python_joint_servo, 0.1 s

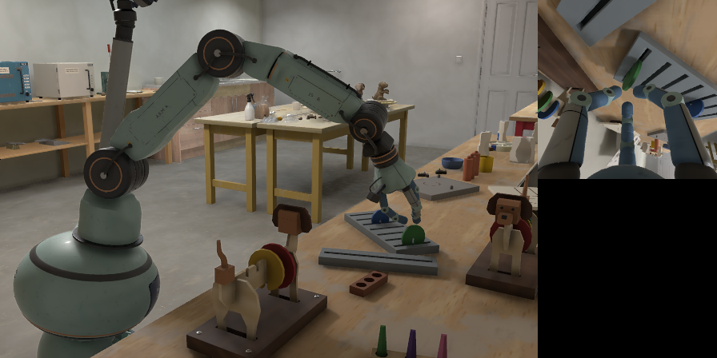R joints 19 28 81 25 37 -132, 634 -161 89, 46 6 -88, -13 99 0, 20, tips 0 -18 146, 16 9 146, -16 9 147. Torso joints 159. Base. Camera 140 -1240 452, 14 96 -23, 99 -15 0
arm.servo_j([0.326, 0.493, 1.420, 0.445, 0.639, -2.312])
arm.gripper.move(0.020)
arm.move_thumb(0.000, -0.018, 0.146)
arm.move_index(0.016, 0.009, 0.146)
arm.move_middle(-0.016, 0.009, 0.147)
torso.move(0.159)
base.move(0.000, 0.000, 0.000)

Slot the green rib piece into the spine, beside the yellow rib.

arm.servo_j([0.324, 0.511, 1.437, 0.465, 0.606, -2.336])
arm.gripper.move(0.013)
arm.move_thumb(0.000, -0.013, 0.146)
arm.move_index(0.012, 0.007, 0.146)
arm.move_middle(-0.011, 0.006, 0.147)
